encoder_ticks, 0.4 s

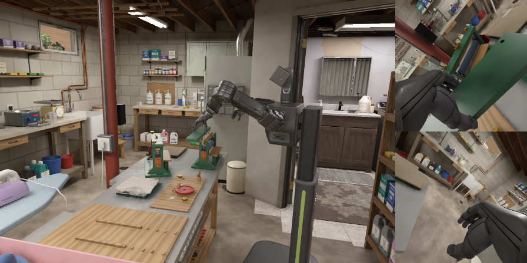R joints 89 82 -84 90 70 -50 24, 566 -521 299, 18 -6 -98, 96 -18 19, 44, tips 12 11 105, 18 67 105, 4 67 105, -11 68 102, -23 70 92. L joints 132 40 -131 115 76 -65 85, 532 182 307, -3 7 -100, -98 -20 2, 62, tips 13 -3 105, 17 -77 106, 3 -77 106, -11 -77 102, -23 -72 93. Torso joints 770. Base. Camera -287 1690 667, 48 -86 -20, -87 -49 2
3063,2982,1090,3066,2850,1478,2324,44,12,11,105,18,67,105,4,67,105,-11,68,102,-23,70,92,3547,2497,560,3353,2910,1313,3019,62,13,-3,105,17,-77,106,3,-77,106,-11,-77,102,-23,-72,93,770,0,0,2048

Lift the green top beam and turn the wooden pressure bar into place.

3063,2984,1090,3068,2851,1479,2322,43,12,11,105,18,68,106,4,66,105,-10,68,102,-23,69,92,3550,2496,561,3354,2913,1309,3019,47,14,-48,94,17,-53,104,3,-62,103,-11,-69,102,-23,-73,92,771,0,0,2048
